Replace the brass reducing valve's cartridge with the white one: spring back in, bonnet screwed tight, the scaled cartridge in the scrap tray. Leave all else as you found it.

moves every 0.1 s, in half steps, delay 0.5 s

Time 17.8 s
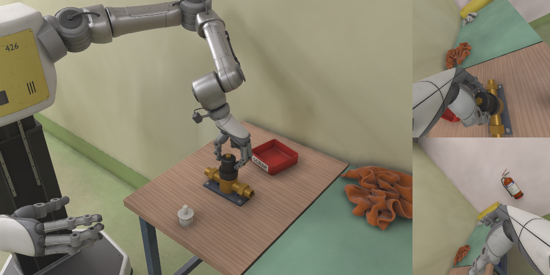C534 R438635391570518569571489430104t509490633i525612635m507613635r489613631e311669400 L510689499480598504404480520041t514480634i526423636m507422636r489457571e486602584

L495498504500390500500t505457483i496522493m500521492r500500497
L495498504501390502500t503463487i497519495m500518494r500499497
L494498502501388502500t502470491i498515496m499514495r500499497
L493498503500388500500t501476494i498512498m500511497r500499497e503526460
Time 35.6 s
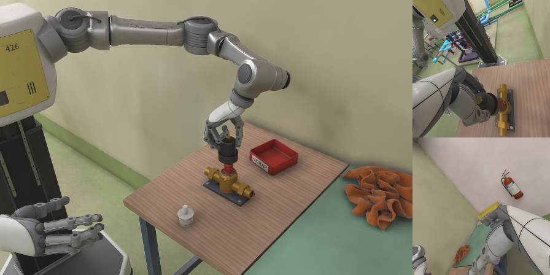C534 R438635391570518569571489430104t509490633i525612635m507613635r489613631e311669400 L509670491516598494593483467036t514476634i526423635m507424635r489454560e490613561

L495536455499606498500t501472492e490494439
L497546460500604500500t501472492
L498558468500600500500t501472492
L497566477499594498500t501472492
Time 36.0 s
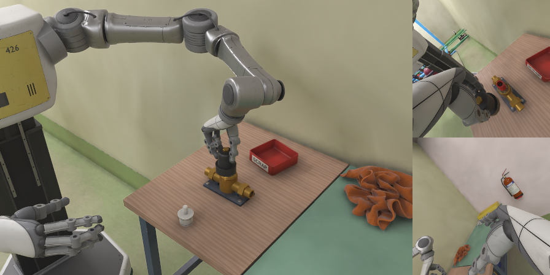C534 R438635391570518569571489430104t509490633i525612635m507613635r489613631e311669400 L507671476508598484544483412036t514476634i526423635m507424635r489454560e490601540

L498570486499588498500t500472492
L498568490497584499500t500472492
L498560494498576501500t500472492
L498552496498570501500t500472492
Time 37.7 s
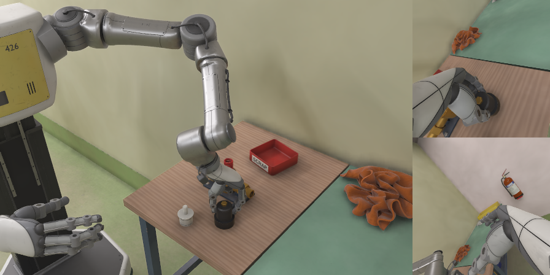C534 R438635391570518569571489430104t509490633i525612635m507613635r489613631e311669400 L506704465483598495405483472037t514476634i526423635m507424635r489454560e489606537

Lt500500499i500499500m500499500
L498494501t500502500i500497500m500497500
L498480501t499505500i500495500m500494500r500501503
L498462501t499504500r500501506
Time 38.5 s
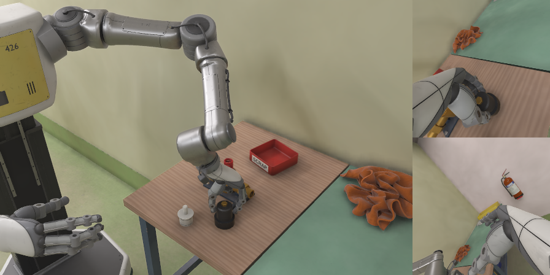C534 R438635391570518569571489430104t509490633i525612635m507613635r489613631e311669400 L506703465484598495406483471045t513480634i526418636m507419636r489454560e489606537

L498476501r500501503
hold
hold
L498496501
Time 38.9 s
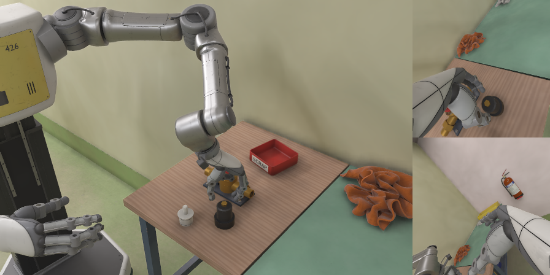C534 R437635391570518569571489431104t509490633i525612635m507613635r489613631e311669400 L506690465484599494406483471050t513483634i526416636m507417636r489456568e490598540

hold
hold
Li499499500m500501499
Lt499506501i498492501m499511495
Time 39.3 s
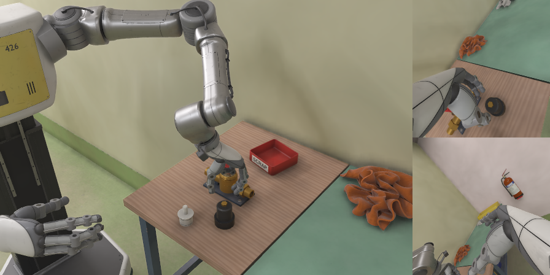C534 R438635391570518569571489430104t509490633i525612635m507613635r489613631e311669400 L506687465483598495406483471049t513482634i526416636m507417636r489457571e490597540

Lt497516501i494481501m498527478
Lt496524500i492477500m499534457
Lt496522498i493480497m501522458
Lm501509472
Lm501501487
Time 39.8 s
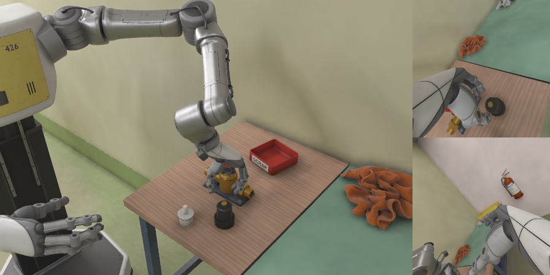C534 R438635391570518569571489430104t509490633i525612635m507613635r489613631e311669400 L506686465483598495406483471050t513483634i525414636m507420634r489457571e490597540

Li499499500m500501493
Lm500500495
hold
hold
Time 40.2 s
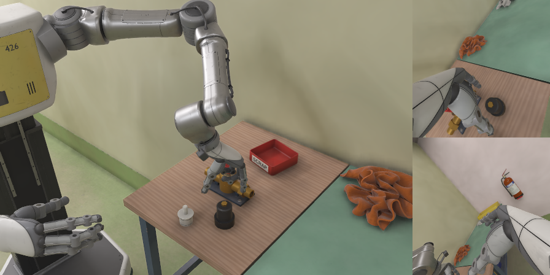C534 R438635391570518569571489430104t509490633i525612635m507613635r489613631e311669400 L506686465483598495406483471072t509508633i517389635m506452588r489457571e490597540

L497492514496496495500t501496501i500502501
L495484530490492491500t501493501i500505501
L494478548486488486500t502490501i500508501
L491474562482484483500t502489500i500508500
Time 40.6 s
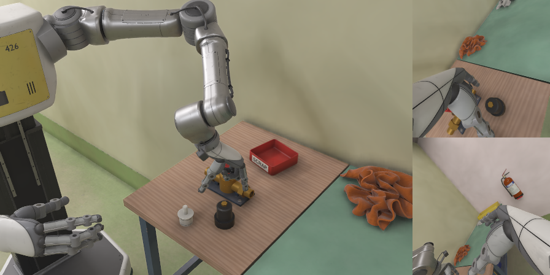C534 R438635391570518569571489430104t509490633i525612635m507613635r489613631e311669400 L506687465483598495406483471073t509510633i516388634m506453581r489457571e490597540

L490478571479482480500t502490500i500505499
L491484573476480479500t502491500i500504498
L490492571476480479500t502491500i500505499
L490498571478480479500t502490500i500507500
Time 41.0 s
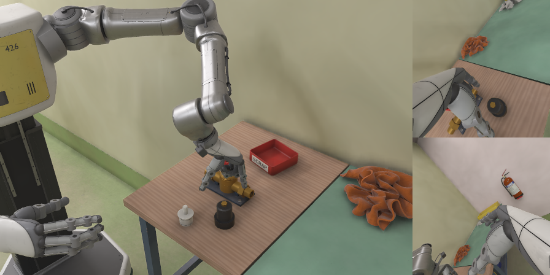C534 R438635391570518569571489431104t509490633i525612635m507613635r489613631e311669400 L506684470490599488407486467062t510503634i516396637m506453580r489457571e490594548

L490504571478480479500t502490500i500509500
L490506571479480480500t502490500i500511500
L489508569479480480500t502491500i500511500
L490508565481482480500i500511500
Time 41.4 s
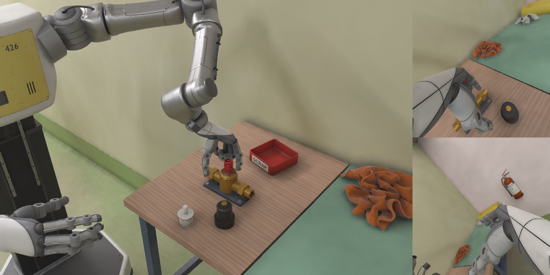C534 R437635391570518569571489431104t509490633i525612635m507613635r489613631e311669400 L505680483506596472410493457049t512492634i516402635m506453580r489457571e489591564

L493506551485486484500t500493499i501511499m500500499r500500499
L495504535489490489500t500504500i500501500m500500501r500500501
L496502517t500502500i500501500m500500501r500500501
L498498505499498498500t500498500i500504500m500500501r500500501
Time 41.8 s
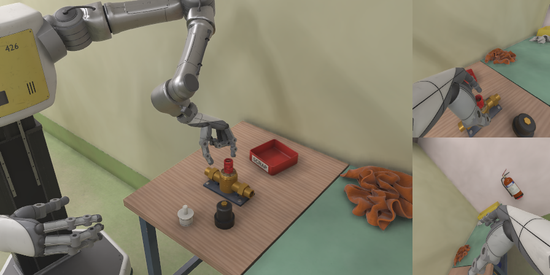C534 R438635391570518569571489431104t509490633i525612635m507613635r489613631e311669400 L504681498525588459417498445031t513480634i516413635m506453580r489457571e487593576

Lt502478495i502522494m500500497r500500497
Lt500500501i499500500m501500500r500500499
Lt499504501m500500501
Lm500500502
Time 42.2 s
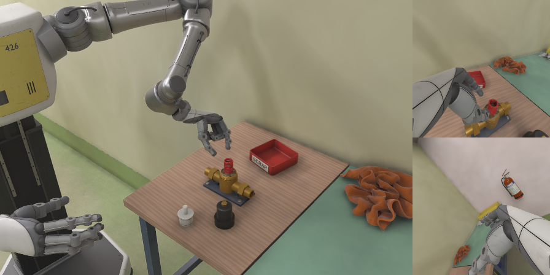C534 R438635391570518569571489430104t509490633i525612635m507613635r489613631e312669400 L504682507537580453422500438023t514476634i517422635m506453580r489457571e486595581

Lr500500501
hold
hold
L503506490
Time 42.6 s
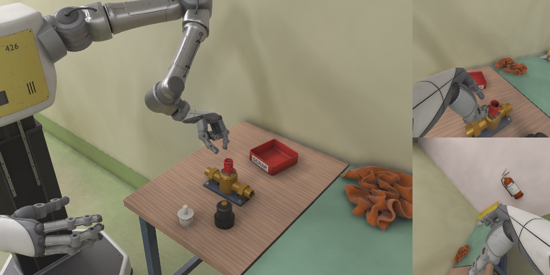C534 R438635391570518569571489430104t509490633i525612635m507613635r489613631e312669400 L504682507538580453422500437015t515472634i517427635m507453580r489457570e486595581

L510516481
L516522476
L519524477
L515524479
L510520483
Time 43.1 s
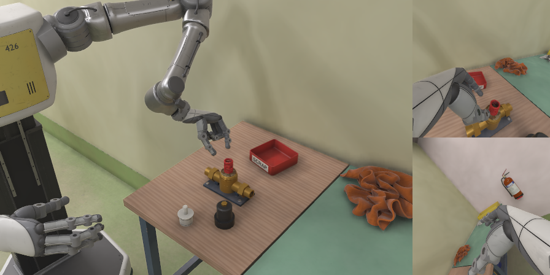C534 R438635391570518569571489430104t509490633i525612635m507613635r489613631e311669400 L504682507538580453422500437021t514475634i516423635m507453580r489457571e487595580

L505510491
hold
hold
hold
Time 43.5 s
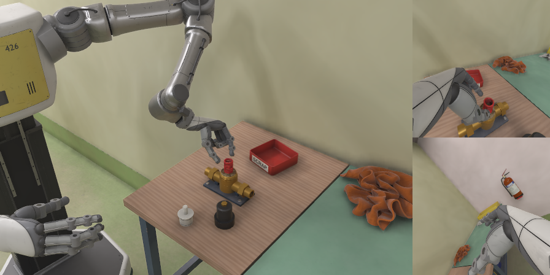C534 R438635391570518569571489430104t509490633i525612635m507613635r489613631e311669400 L508688502538580453422500437021t514475634i516423635m507453580r489457571e488599574

hold
hold
hold
Lt501495500i500503500
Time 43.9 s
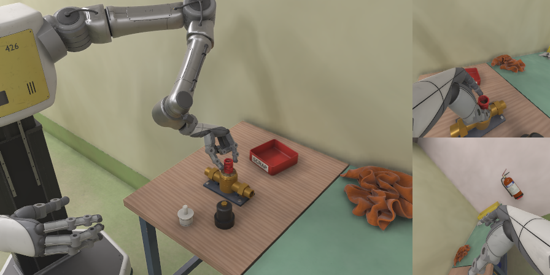C534 R438635391570518569571489430104t509490633i525612635m507613635r489613631e311669400 L509690500538580453422500437021t514475634i516423635m507453580r489457571e489601573

L498496501t501494500i500505500
Lt501494500i500505500
Lt501496500i500505500
Lt500498499i500503499
Lt501491498i501509498m500500498r500500498
Lt501483495i502516495m500500496r500500497
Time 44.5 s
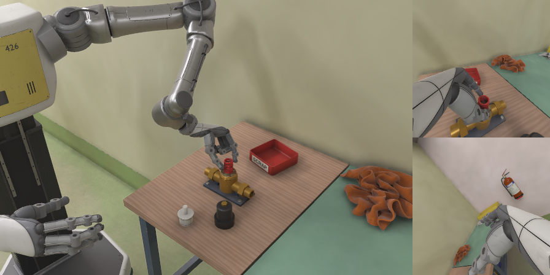C534 R438635391570518569571489430104t509490633i525612635m507613635r489613631e311669400 L509690500538580453422500437016t515472634i516425635m507453580r489457571e489601573

Lt502479494i503520494r500500497
L498488501t502480494m500500497r500500497
L498472501t502480494i503520494m500500497r500500497
L497458503t502480493m500500497r500500497
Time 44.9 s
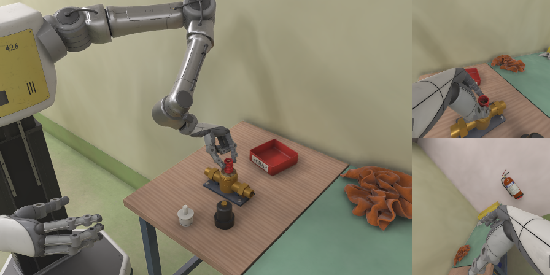C534 R438635391570518569571489430104t509490633i525612635m507613635r489613631e311669400 L509690500538580453422500437011t515468634i517429635m507453579r489457570e489600573

L498452505500498500500t502480493m500500497r500500497
L498456520500494500500t502481494i503518494m500500497r500499497
L502466547500488500500t501483495i503517495m500500497r500499497
L505478571500484500500t501484495i502516495m500500497r500499497
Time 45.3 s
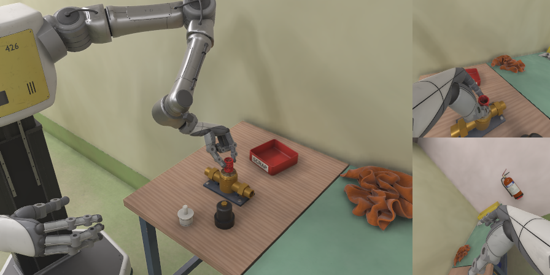C534 R438635391570518569571489430104t509490633i525612635m507613635r489613631e311669400 L509687500538580453422500437010t516468634i517430635m507453576r489457567e488599574

L508488589500480500500t501485495m500500497r500499498
L508504589500480500500t501485495i502515495m500499497
L506524578500482500500t501485496r500498499
L505548561500484500500t501484495m500499499e500512504
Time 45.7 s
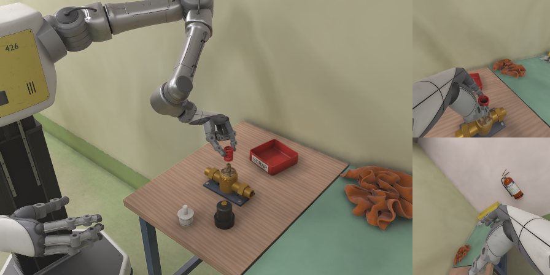C534 R438635391570518569571489430104t509490633i525612635m507613635r489613631e311669400 L510678507540580456426500432010t516467634i517430635m507453571r489456563e486593580

L503568544500488500500t502481494i503518494
L501578530502492499500t502479494i503519494
L499584520502494499500t502479494
L496576510t502479494
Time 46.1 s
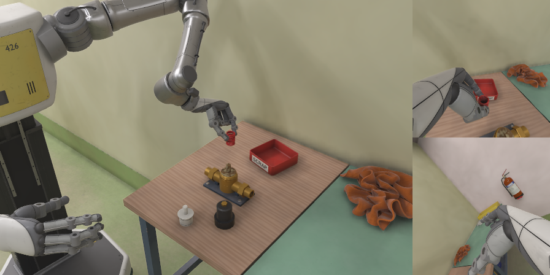C534 R438635391570518569571489430104t509490633i525612635m507613635r489613631e311669400 L512680524545580461435500424010t516468634i517430635m507452568r489454561e482591591

L496560506t501480493
L497542503t501481494i502519494
L496528502t501483495i502517495
L496516500t501484495i502516495
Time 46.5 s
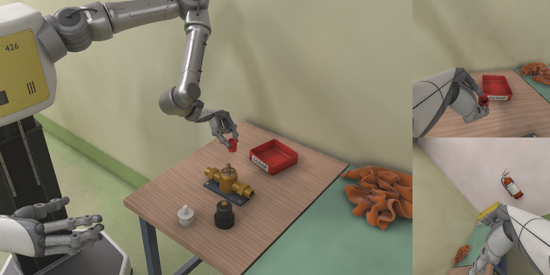C534 R438635391570518569571489430104t509490633i525612635m507613635r489613631e312669400 L513697531548580464440500420010t516467634i517430635m507452568r489453560e484599588

Lt501485496i502515496
Lt501487496i502514496
Lt501487496
Lt501488496i502513496
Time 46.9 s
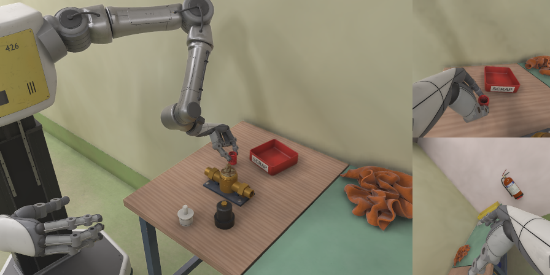C534 R438635391570518569571489430104t509490633i525612635m507613635r489613631e311669400 L513708532548580464441500419010t516467634i517430635m507452568r489453560e486606584

Lt500494498i500506498
L498498501500496500500t500499500i499500500
Lt500500501i500499500
Lt500501500
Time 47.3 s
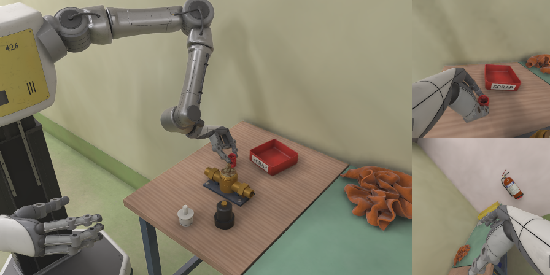C534 R438635391570518569571489430104t509490633i525612635m507613635r489613631e311669400 L513709532548580465441500419010t516467634i517430635m507452568r489453560e486607584

L498488501i501499500
L498470501t500501499i500499500
L497444497t500503500i500496500
L497418493499502498500i500497500
